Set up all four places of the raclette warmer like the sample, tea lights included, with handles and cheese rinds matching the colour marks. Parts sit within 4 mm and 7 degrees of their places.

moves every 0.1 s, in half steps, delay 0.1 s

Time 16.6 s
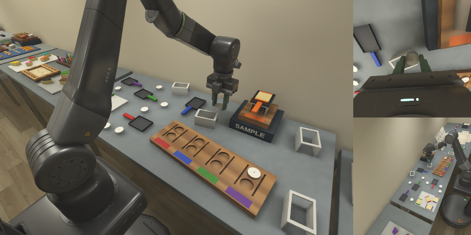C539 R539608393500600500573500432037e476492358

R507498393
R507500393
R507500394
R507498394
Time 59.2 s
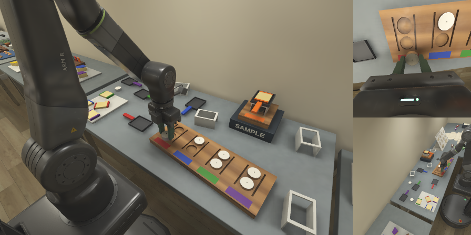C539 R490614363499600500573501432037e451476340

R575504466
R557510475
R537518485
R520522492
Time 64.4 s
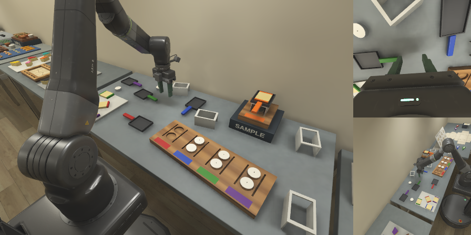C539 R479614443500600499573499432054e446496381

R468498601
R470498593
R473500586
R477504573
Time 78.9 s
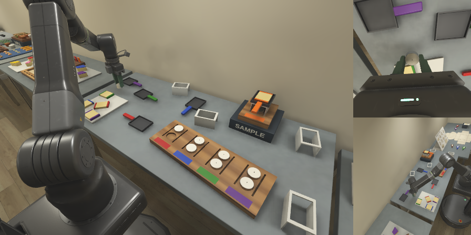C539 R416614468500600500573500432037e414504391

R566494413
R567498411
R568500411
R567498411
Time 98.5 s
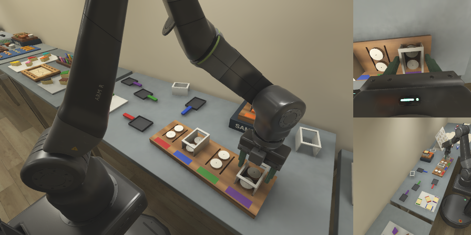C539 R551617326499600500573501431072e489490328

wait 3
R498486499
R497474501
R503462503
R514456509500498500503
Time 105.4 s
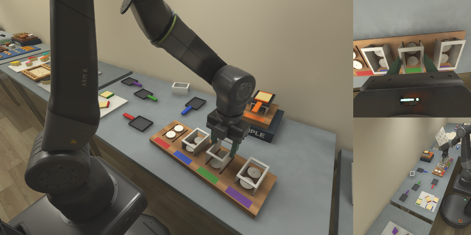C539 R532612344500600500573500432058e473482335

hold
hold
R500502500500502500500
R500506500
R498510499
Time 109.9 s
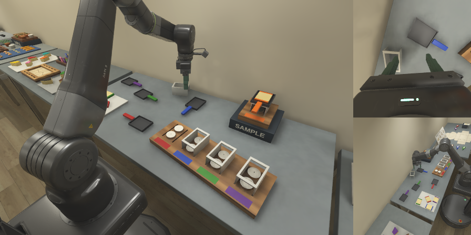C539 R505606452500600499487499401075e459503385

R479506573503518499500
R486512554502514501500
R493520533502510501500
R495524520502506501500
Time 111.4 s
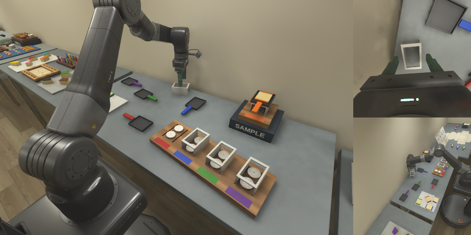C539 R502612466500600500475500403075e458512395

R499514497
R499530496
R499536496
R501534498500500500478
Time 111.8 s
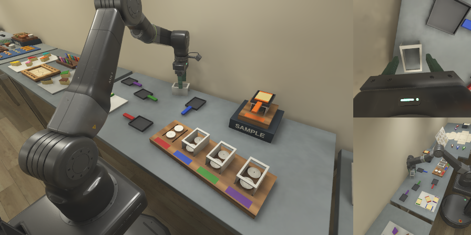C539 R502617466500600500475500403075e459514396

R501524498
R501512498
R499502497
hold
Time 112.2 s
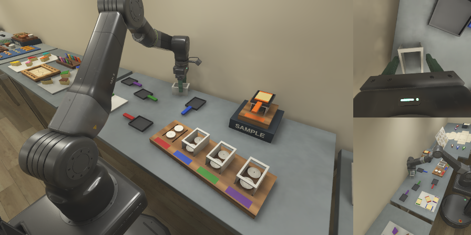C539 R502621466500600500475500403075e459516397

hold
hold
hold
hold
R500488494501498498494
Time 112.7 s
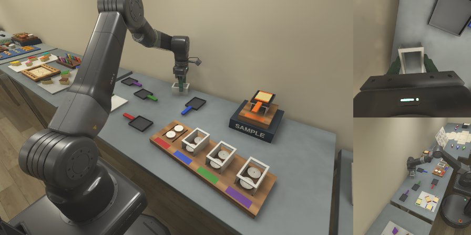C539 R502621466500600500475500403058e459516397

R499474485501496498500
R496450469500490500500
R496434450499482502500
R495438428499476502500
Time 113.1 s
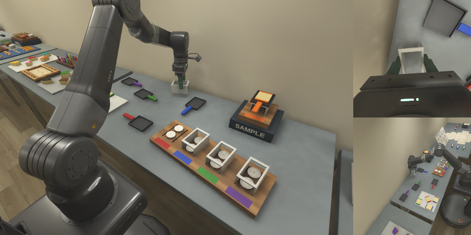C539 R501614461500600500480500402058e458511394

R492454413500470500500
R490474406500468500500
R491488404498466499500
R491496404498466499500
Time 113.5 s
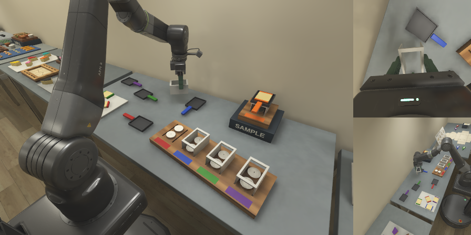C539 R499605439500600500507500400058e455494377

R491498404499466502500
R491498404499466502500
R491498404498468499500
R491498404498468499500
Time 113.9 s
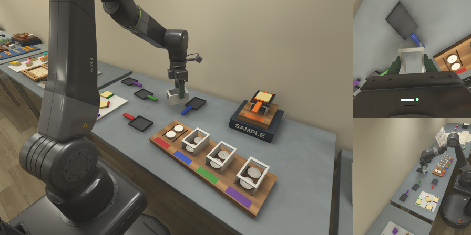C539 R498605421500600500530500405058e453488367

R490498406500466500500
R490498406500466500500
R490498406498466499500
R491498410498468499500
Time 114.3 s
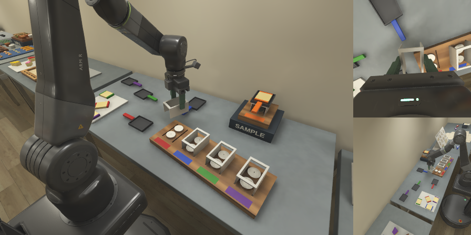C539 R496605400500600500554500416058e451481355

R492498417500472500500
R494506430499476502500
R495516447497482501500
R496526467498488499500
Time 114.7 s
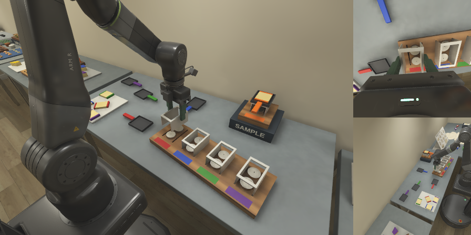C539 R494606383500600500570500428058e449477345

R496530480500494500500
R497522490500498500500
R499510497
hold
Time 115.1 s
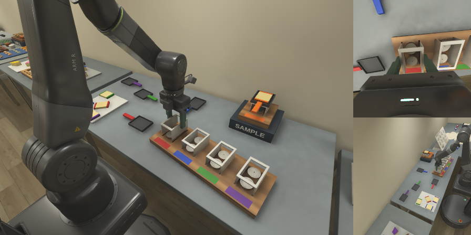C539 R494612379500600499573500431058e451478347

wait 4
R499500502
hold
R498498499
hold
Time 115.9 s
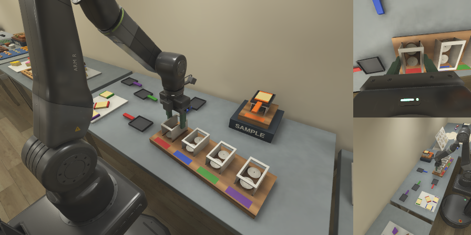C539 R494612380500600499573500431058e451478347

hold
R500504500
R500508500
R500510500
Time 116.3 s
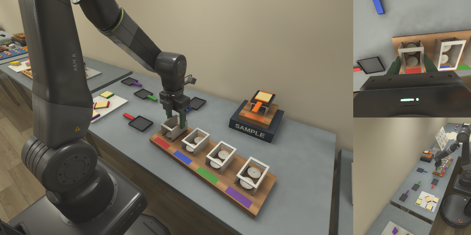C539 R494613380500600499573500431058e452479348

R499512497
R499512497
R498512499
R498510499
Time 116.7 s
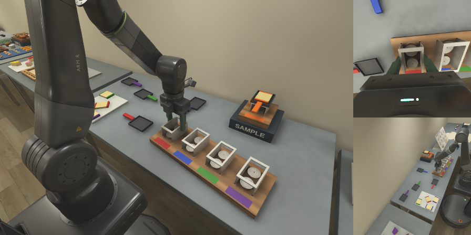C539 R494616380500600499573500431058e453480350

hold
R501500498
hold
R498500499
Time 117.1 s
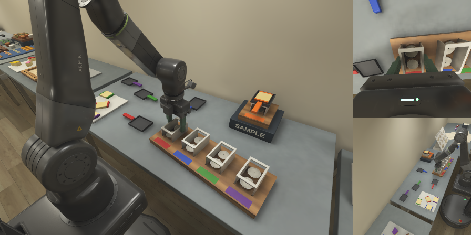C539 R494617380500600499573500431058e454480351

hold
R498500499500500500514
hold
hold
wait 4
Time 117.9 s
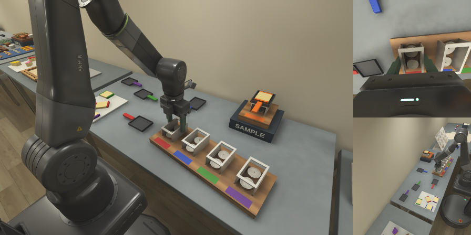C539 R494617380500600499573500431072e454480351

hold
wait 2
R498488499
R498474499501502498500
R490458503501510498500
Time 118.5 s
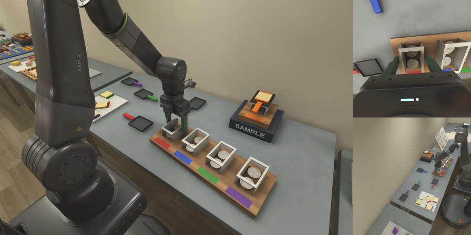C539 R494614380500600499572499431072e452479349

R478450507500518500512
R463462515500534500500
R450478523500548500500
R441490531502558501500
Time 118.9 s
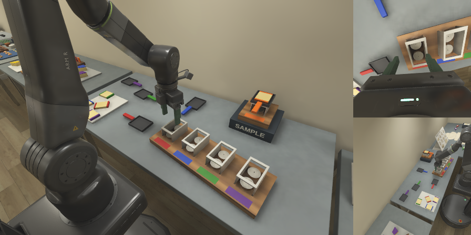C539 R488607382501600499557499418083e446476343

R434498532502564501500
R432500532500566500500
R432500532500566500500
R434500532502568501500
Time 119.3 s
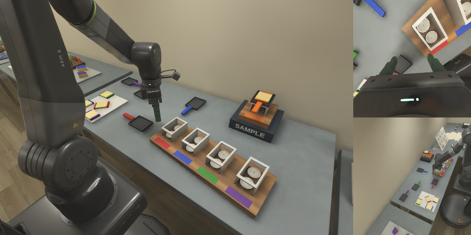C539 R473606390501600499512499401084e439475343

R434500532502568501500
R437506531502562501500
R442518529502558501500
R452536522501548503500
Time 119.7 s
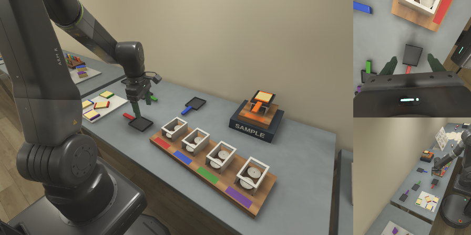C539 R457608398501600500458500409084e433476347

R463552517501536503500
R477552511500524500500
R488542504500514500500
R496526501502506501500
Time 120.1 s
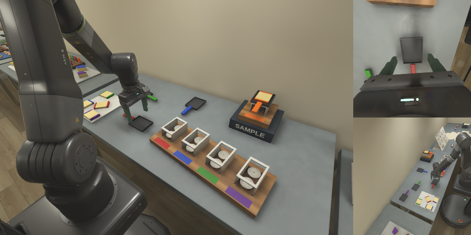C539 R452618401501600499442500419084e432479356

R498512499
R501504498
hold
hold
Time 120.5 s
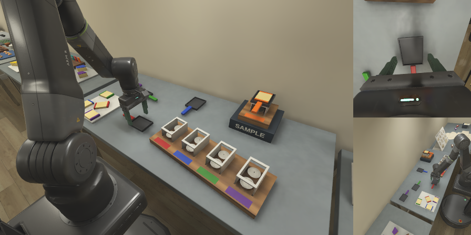C539 R451621401500600500441500420084e432481360

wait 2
R501510498
R501524498
R501530498
R501530498500500500479
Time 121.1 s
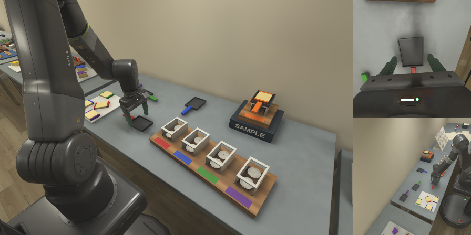C539 R451624401500600500441500420084e432483365

R501520498
R499510497
hold
R500500500
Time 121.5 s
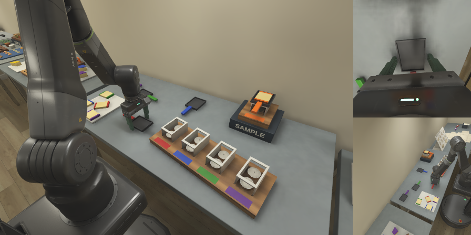C539 R451628401500600500441500420070e432485368

hold
hold
R501498498500502500492
hold
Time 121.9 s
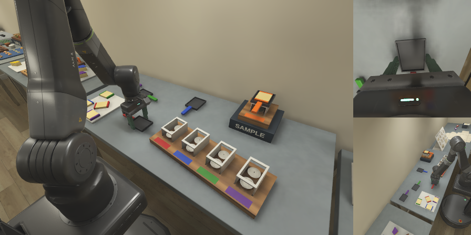C539 R451628401500600500440500420070e432485368

hold
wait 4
R503488497500498500500
R506474494500494500500
R515452488500484500500
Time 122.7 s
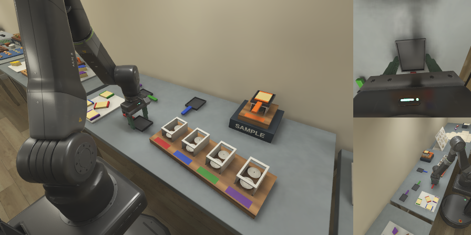C539 R452626401500600500441500419070e433483365

R528432480500470500500
R546424469500452500500
R560426461500438500500
R567442458500428500500
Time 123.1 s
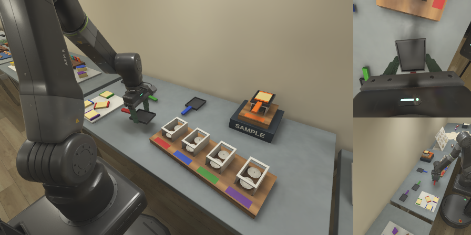C539 R460612396500600500467500406070e435476347

R572462457498424499500
R574480458498424499500
R572494457500424500500
R567500458501426498500
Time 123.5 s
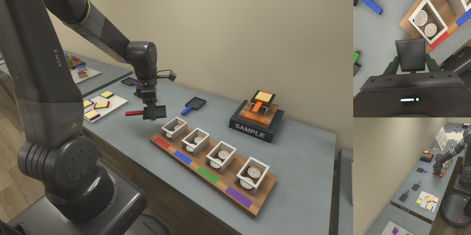C539 R475605386500600500524500403070e440474340

R562500460499432497500
R553504468499444497500
R540508476500458500500
R525516483500472500500
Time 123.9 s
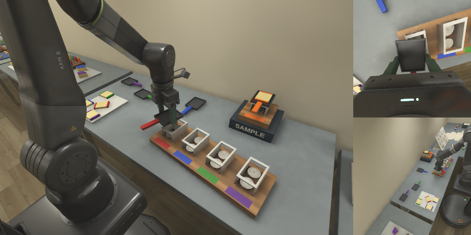C539 R488605378500600500566500424070e445475340

R514522490500484500500
R506518496
R501508498
R498502499
